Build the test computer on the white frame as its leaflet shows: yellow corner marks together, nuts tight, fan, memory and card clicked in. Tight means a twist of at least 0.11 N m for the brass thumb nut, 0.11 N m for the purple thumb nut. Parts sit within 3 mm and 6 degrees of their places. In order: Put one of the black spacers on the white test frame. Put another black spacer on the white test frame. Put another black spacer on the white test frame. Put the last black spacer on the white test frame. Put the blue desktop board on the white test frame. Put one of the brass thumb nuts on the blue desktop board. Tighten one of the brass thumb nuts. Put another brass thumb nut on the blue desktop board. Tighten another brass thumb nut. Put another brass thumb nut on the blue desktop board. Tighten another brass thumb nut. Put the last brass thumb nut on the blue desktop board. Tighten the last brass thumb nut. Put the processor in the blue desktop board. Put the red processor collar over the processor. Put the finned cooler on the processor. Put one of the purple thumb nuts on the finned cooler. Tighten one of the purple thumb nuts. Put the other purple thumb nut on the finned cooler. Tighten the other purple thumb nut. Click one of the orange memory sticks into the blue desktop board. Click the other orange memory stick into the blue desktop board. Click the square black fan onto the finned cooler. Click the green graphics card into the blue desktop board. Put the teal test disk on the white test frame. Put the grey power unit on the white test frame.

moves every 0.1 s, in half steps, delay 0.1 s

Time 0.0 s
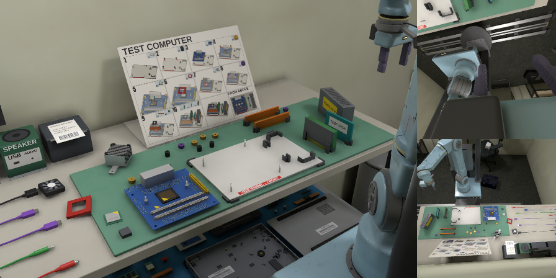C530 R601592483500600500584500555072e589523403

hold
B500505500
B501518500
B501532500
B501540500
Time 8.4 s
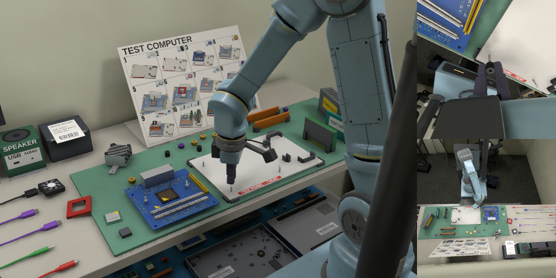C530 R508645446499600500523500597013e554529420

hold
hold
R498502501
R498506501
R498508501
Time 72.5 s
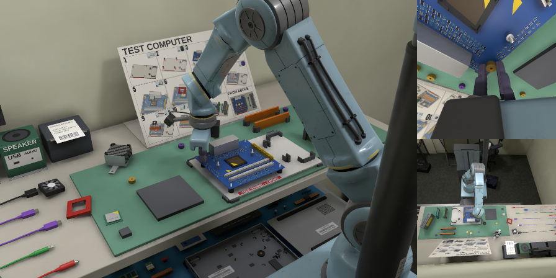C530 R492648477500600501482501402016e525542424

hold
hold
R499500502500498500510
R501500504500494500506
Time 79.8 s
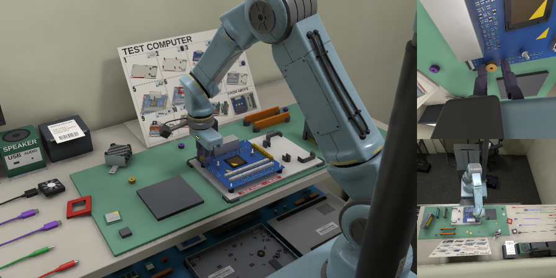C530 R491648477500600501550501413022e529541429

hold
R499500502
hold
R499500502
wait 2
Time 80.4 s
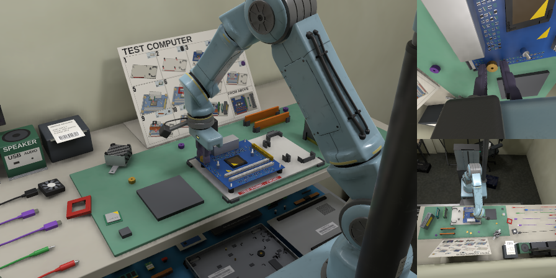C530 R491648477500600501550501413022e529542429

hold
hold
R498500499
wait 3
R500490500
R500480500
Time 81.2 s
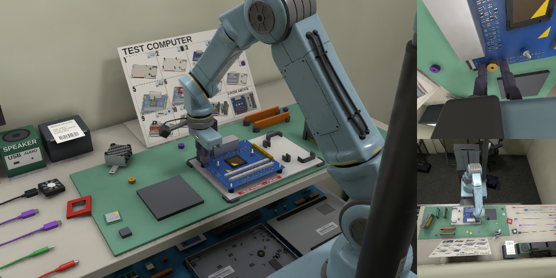C530 R490648477500600501550501413022e529542429

R500468500
R500462506500494500503
R505464534500462500500
R511474569500430500500
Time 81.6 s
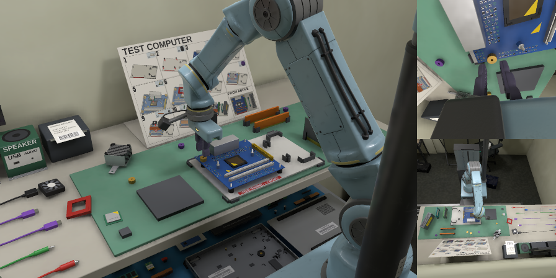C530 R490640478500600501555501416025e532539428

R516490589500414500500
R515508593500410500500
R515520593500408500500
R515526593500408500500
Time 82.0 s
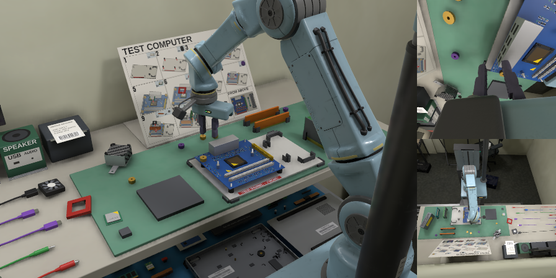C530 R494640497500600500594500466025e536546443

R515530585502414501500
R513532569502428501500
R508524541502454501500
R502518515502480501500
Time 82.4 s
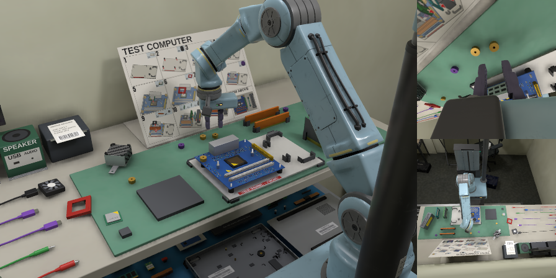C530 R497645513500600500598500521025e538553455

R498510499
hold
R500500500
hold
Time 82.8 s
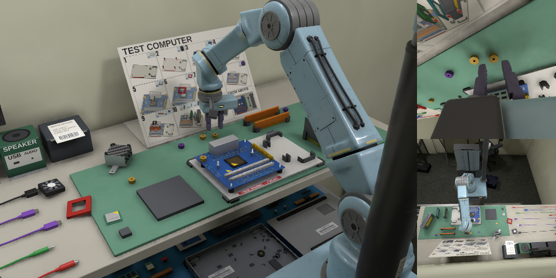C530 R497648515500600501595500530025e538555457

hold
R502508501498502499500
R504518501
R504522501500502500500
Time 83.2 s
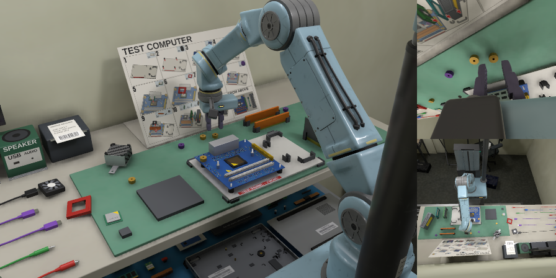C530 R497649515500600500596500529025e538556458

R502522501
R502518501
R502512501
hold
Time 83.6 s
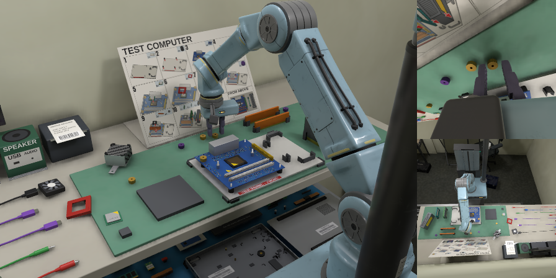C530 R498653515500600500596500529025e538557459

R502500501
R502500501500500500486
hold
hold
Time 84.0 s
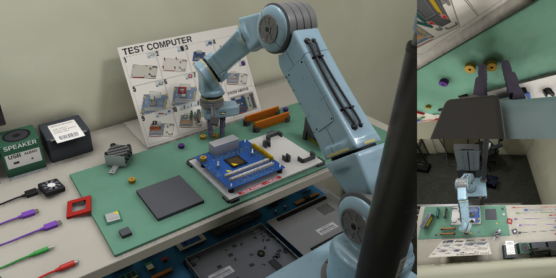C530 R498654515500600500596500529021e538557459

hold
hold
hold
R500500500500500500490
hold
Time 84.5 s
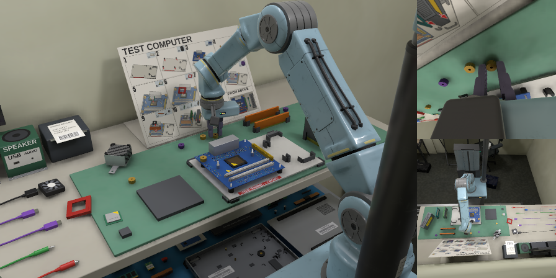C530 R498654515500600500596500529017e538557459

hold
hold
hold
R498488499
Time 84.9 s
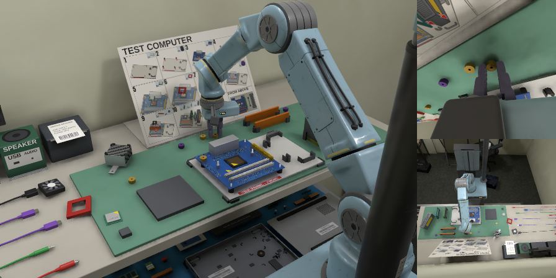C530 R498654515500600500596500529016e538557459

R501474496500494500500
R515458483500460500500
R531448469500422500500
R544446458500404500500
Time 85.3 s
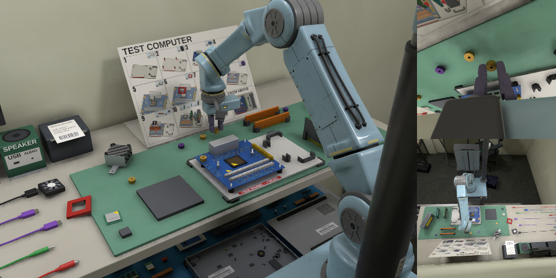C530 R500647513500600500588500548016e540554457

R549454449500400500500
R550466445500400500500e566456468
R554474442500396500500
R556486442500398500500
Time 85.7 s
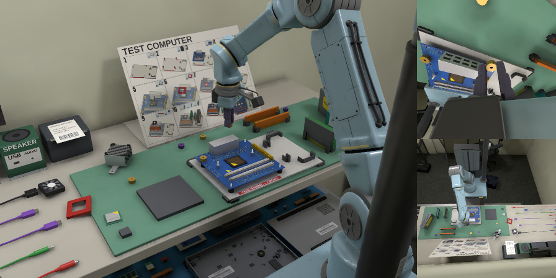C530 R511638502499600500530500595016e554543449

R555496438498398499500
R555500440498400499500
R557502440500398500500
R557502438500398500500
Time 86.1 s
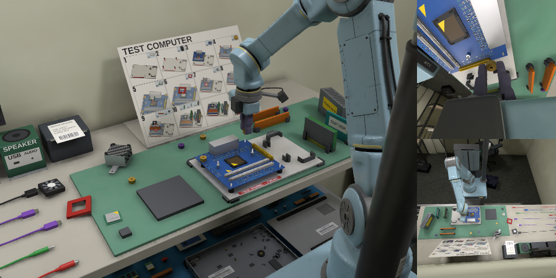C530 R525637487499600500445500583016e569535439

R557504440500400500500
R556508442498402499500
R554510444498406499500
R547518448498408499500e536492474
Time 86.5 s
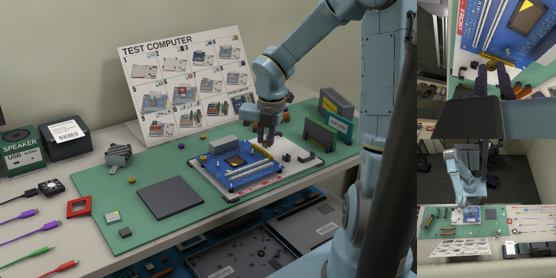C530 R536638475499600500405499532016e575531431

R540526457500418500500
R525526475500450500500
R508516492500482500500
R500508500
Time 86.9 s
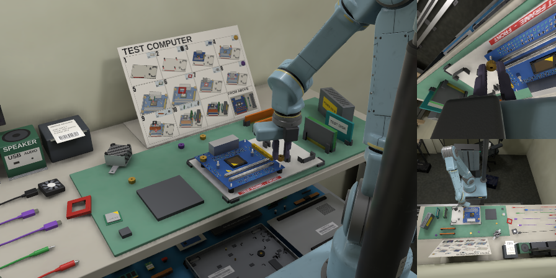C530 R543643467499600501402499483016e581530428

hold
hold
hold
R500502500
R500504500
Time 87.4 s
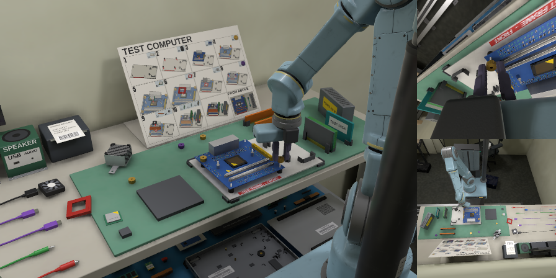C530 R543643467499600500401499483016e581530428

R500508500
R500510500
R500510500
R498510499
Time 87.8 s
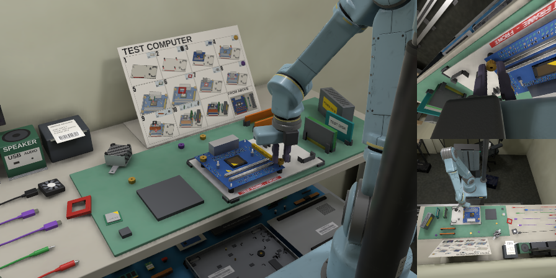C530 R543645467499600500401499483016e581531430

R500508500
hold
R500500500
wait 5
R501500498500528500500
